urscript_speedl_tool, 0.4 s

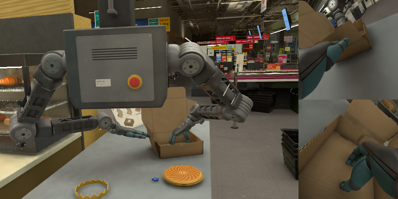R 154 507 1324, -1 100 0, -99 -1 -13, 50, tips 14 12 124, 21 75 125, 4 79 125, -12 80 122. L -99 465 1239, 21 97 13, -85 24 -48, 29, tips 56 -104 75, 27 -144 97, 4 -151 105, -17 -145 98. Base. Camera 1344, -1 17 99, 100 4 0

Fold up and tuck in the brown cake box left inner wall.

speedl(in_tool([0.000, 0.000, 0.000, 0.00, 0.00, 0.00]), a=5) # right
rq_move(122) # right
set_thumb([0.000, 0.000, 0.000]) # right
set_index([0.000, 0.000, 0.000]) # right
set_middle([0.000, 0.000, 0.000]) # right
set_ring([0.000, 0.000, 0.000]) # right
speedl(in_tool([0.033, -0.115, 0.013, 0.22, -0.01, 0.00]), a=5) # left
rq_move(175) # left
set_thumb([0.000, 0.000, 0.000]) # left
set_index([0.000, -0.003, -0.005]) # left
set_middle([0.001, -0.004, -0.003]) # left
set_ring([0.000, 0.000, 0.000]) # left
set_base([0.000, 0.000, 0.000])
